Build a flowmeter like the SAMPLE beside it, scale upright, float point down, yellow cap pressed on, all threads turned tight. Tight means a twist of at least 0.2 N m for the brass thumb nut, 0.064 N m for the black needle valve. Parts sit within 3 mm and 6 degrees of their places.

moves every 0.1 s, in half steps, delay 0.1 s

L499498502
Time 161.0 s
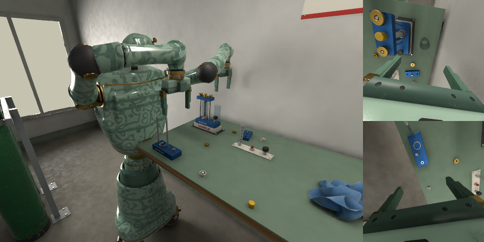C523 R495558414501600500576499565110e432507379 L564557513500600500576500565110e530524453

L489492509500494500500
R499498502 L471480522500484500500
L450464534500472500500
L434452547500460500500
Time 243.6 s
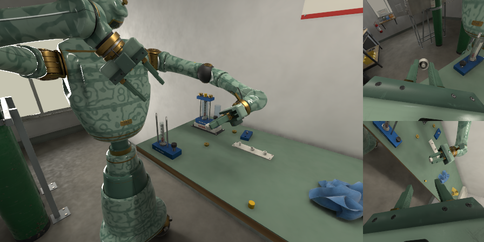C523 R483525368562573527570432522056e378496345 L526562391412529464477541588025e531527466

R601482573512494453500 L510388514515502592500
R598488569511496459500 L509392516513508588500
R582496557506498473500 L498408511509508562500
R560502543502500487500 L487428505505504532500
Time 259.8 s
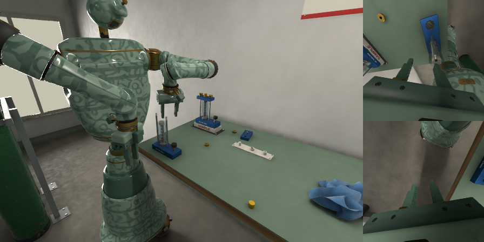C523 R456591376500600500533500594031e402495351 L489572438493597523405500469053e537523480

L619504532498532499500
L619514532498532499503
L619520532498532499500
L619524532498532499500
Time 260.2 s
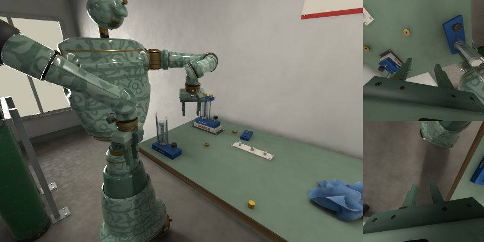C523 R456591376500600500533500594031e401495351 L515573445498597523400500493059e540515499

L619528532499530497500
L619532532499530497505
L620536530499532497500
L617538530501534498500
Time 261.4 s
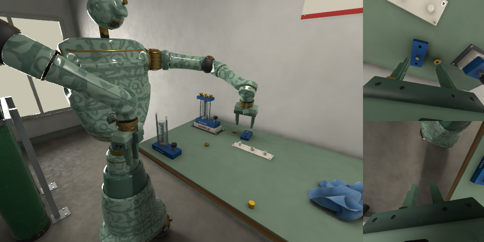C523 R456591376500600500533500594031e402495352 L591598466513597522416499555068e539519507

L521530505
L503522499
hold
hold
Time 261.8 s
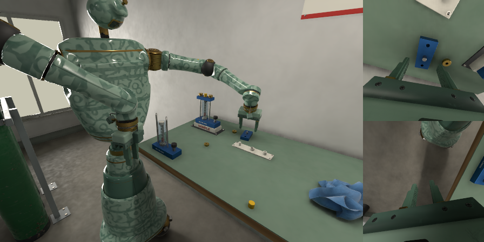C523 R456591376500600500533500594031e402495352 L595603467514597522417500556071e539524503

hold
hold
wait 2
L499518502500500500496
L499538504501498498490
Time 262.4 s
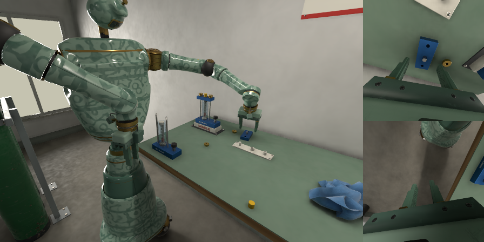C523 R456591376500600500533500594031e402495352 L595604467515597521417500556071e539524503

L499546502
L499542502500500500493
L500524500
L500508500498500499486
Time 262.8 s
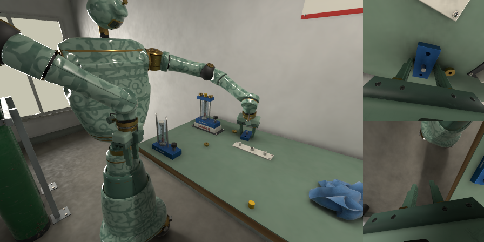C523 R456591376500600500533500594031e402495352 L595613468515596522417500555054e538529499

hold
L499500502500500500500
hold
L499498502
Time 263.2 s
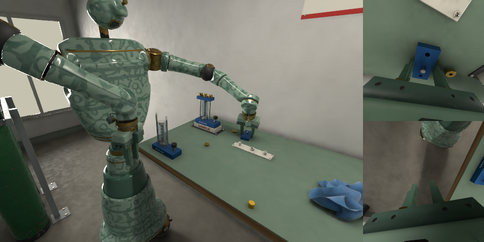C523 R456591376500600500533500594031e402495352 L595614467515596522417500555046e538530499

L499488502500500500490
L494476498
L470466492500494500500
L440456486497486501500
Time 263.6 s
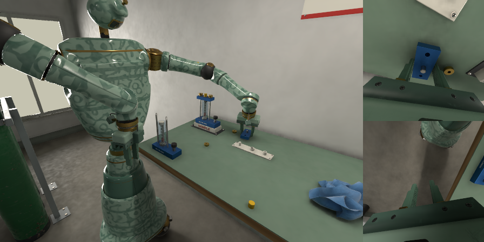C523 R456591376500600500533500594031e402495352 L594611467515596522416500555046e538528500

L411444481496474502500
L393436476496462502500
L385432473496456502500
L383432474498454503500
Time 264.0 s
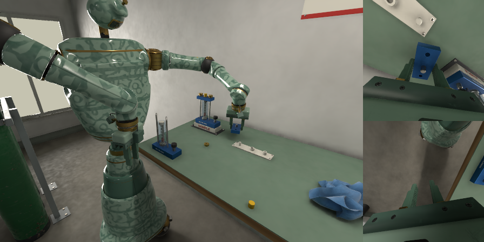C523 R456591376500600500533500594031e402495352 L574599462510597521406502535046e539521511

L383432474498452503500
L384432472498454503500
L383432474499454504500
L381434473501454503500
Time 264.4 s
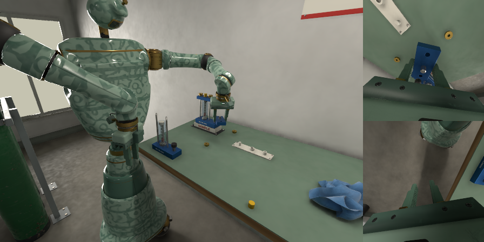C523 R456591376500600500533500594031e402495352 L549584456502598520400502500046e538516515

L382436471501454503500
L381438473502454504500
L378442473504454505500
L376446472505456503500
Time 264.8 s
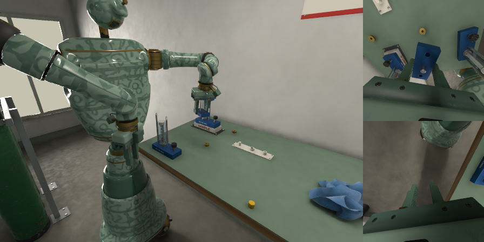C523 R456591376500600500533500594031e402495352 L523571450493598519406500466046e539514512

L375450471505456503500
L373454470505454503500
L370466471507458504500
L375480471507466504500
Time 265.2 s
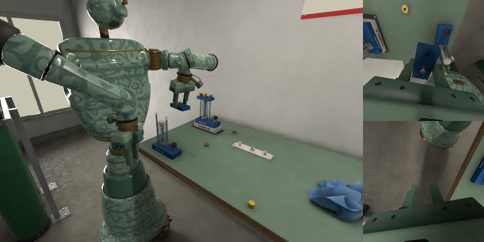C523 R456591376500600500533500594031e402495352 L495561443485597518423500436046e540516498

L391496475502478504500
L416508482501490503500
L453516490
L485520497
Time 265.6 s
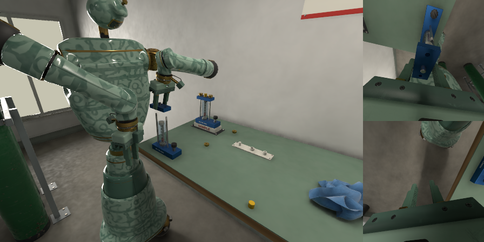C523 R456591376500600500533500594031e402495352 L474562438482597518432501426046e536523478

L497514501
hold
hold
hold
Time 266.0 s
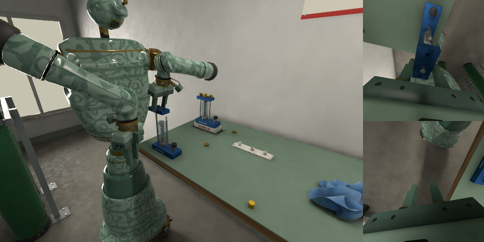C523 R456591376500600500533500594031e402495352 L474564438481597517432500426046e536526477

hold
L506502494
L513504487498500499500
L513504487497500498500
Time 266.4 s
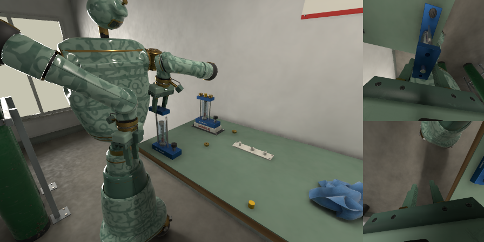C523 R456591376500600500533500594031e402495352 L475565437481597517432500426046e536526477

L509504490497500498500
L504506493
L501506498
L500506500
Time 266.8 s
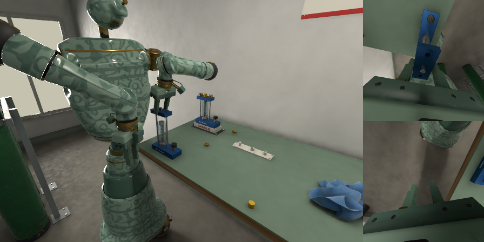C523 R456591376500600500533500594031e402495352 L477567435482597516432500426046e536525478

L500508500
L499512502
L499516502
L500516500
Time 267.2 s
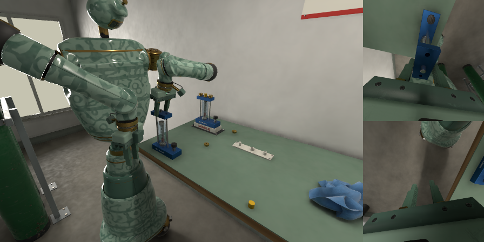C523 R456591376500600500533500594031e402495352 L477569435482597516432500426046e536527478

L500512500
L499506502
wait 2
L499498502
L499494502
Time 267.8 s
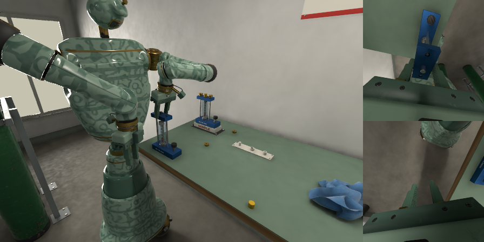C523 R456591376500600500533500594031e402495352 L477571435482597516432500426046e536528479

hold
hold
L498502499
L498506499
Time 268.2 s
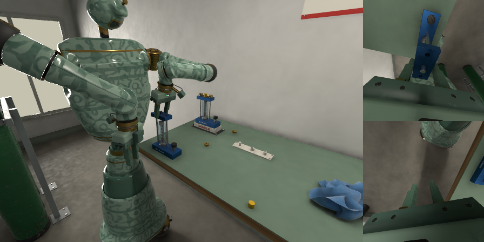C523 R456591376500600500533500594031e402495352 L477571435482597516432500426046e536528479

L499504502
hold
hold
hold
L500506500
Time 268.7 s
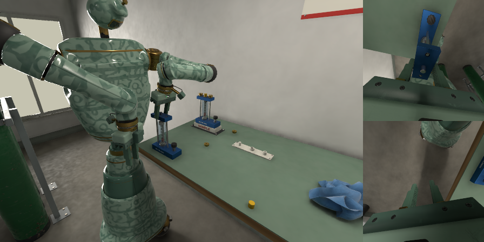C523 R456591376500600500533500594031e402495352 L477572435482597516432500426046e535528479

L500512500
L500514500
L500512500
L500506500
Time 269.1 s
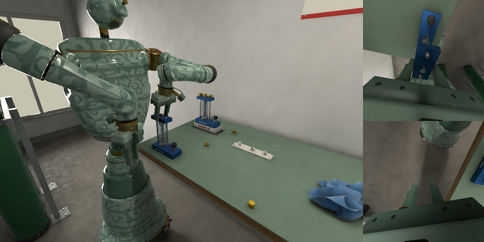C523 R456591376500600500533500594031e402495352 L477574435482597516432500426046e535530479

L500504500498500499510
L500502500498500499509
L499500502
hold
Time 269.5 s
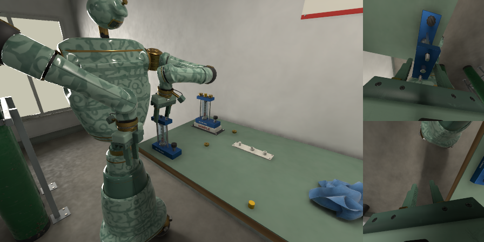C523 R456591376500600500533500594031e402495352 L477576435483597515432499426055e535530480

L499496502
L500482500
L500468500
L499462502
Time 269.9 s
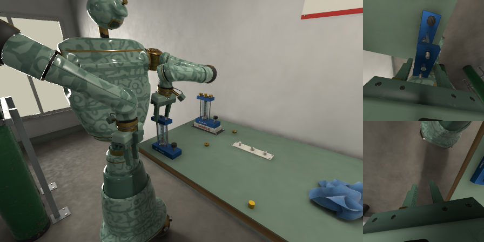C523 R456591376500600500533500594031e402495352 L477573435483597515432499426055e535529479

L503462502500498500500
L525468512501492498500
L552480523499484497497
L579490534499470497500
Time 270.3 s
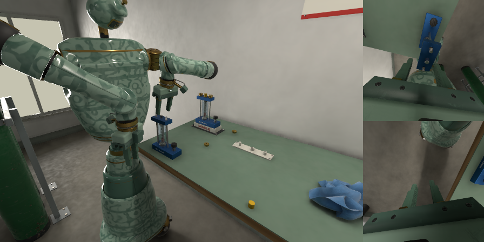C523 R455591375500600500533500594031e402495352 L481566437483597514436500423055e537525481

L599500543499456494500
L606514547500448493500
L605524544500444493500
L605532544499444494500
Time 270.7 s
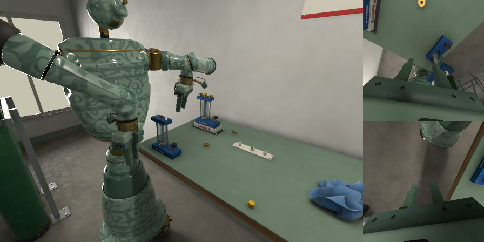C523 R456591376500600500533500594031e402495351 L502567446482598507465500406052e539522506

L605536544498446496500
L604542543498444496500
L605544542498444496497
L605546542498444499500
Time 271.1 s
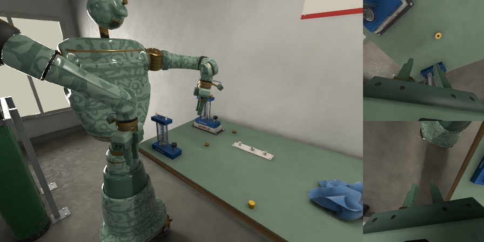C523 R456591376500600500533500594031e401495351 L526575456483598498507499400052e534520528

L602550542499446502500
L600552541498446503500
L602552542496444502500
L602554542498444503500
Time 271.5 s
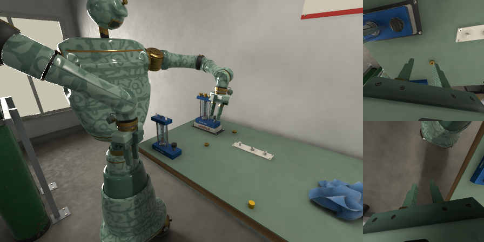C523 R456591376500600500533500594031e401495351 L548586465483598489547498412049e530518537

L600556541497446505500
L600558538497450505497
L595556538499456504500
L579548534501474503500
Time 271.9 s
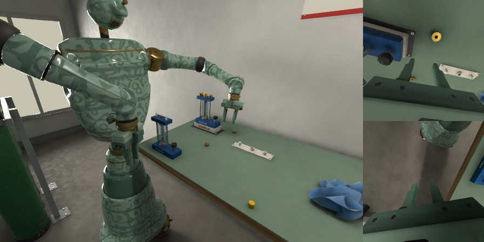C523 R456591376500600500533500594031e401495351 L570598475484597480577500436046e530521536

L560540526500490500500
L533534512
L509528504
L500516500
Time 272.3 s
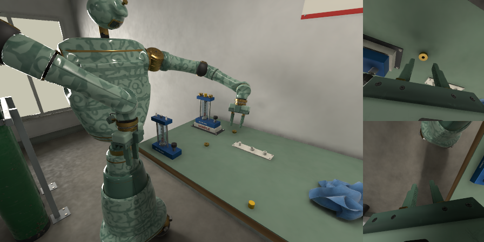C523 R456591376500600500533500594031e402495351 L581606479485597479582501443046e533527529

L498506499
hold
hold
R500480500 L496512499
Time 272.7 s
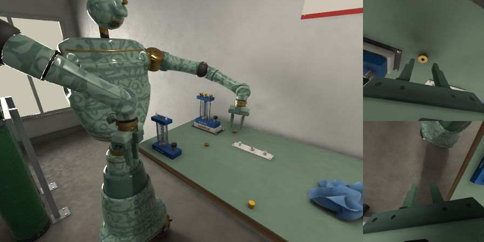C523 R456591376500600500533500594031e402495352 L581608479485597479582500443046e533528528

R500464500 L494526498500498500495
R499472502 L496530499
L497526501500500500494
L500516500
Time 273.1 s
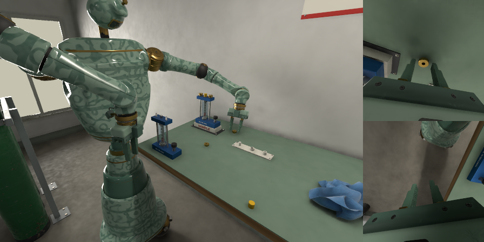C523 R456586376500600500533500595031e400492352 L580613479485597479582501443035e533531527

L500506500498500499484
L499500502
L499498502500500500500
hold
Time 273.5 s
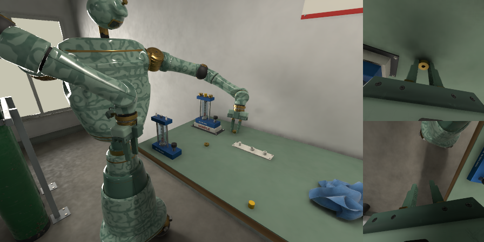C523 R456586376500600500533500594031e400492352 L580615479485597478582500443025e532532527

hold
L498488499500500500490
L495476497
L480466479498504499500
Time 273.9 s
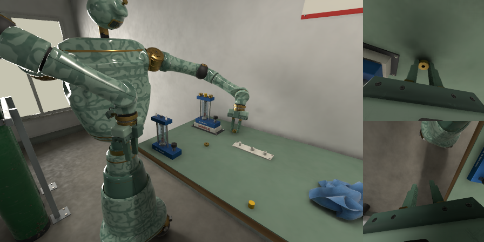C523 R456586376500600500533500594031e400492352 L580613479485597479582500443024e532531527

L461462457496512499500
L444454436489524498500
L431444420485534497500
L424440415483538496500e503480502
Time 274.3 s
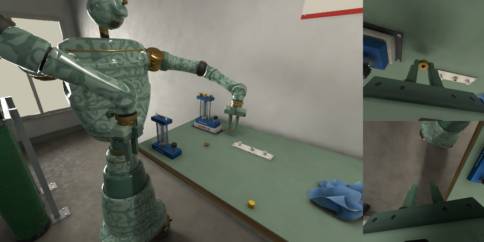C523 R456586376500600500533500594031e400492352 L571604468484596475574495433024e532527530

L424438413482540495500
L424440413480540494500
L422442411480538494500
L423440410481538492500
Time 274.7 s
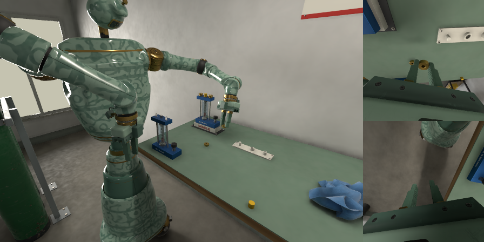C523 R456586376500600500533500594031e400492352 L554591448481593468551482416024e533524530

L425440411481538492500
L424440413480538491500
L425440414478538490500
L425442414479536488500
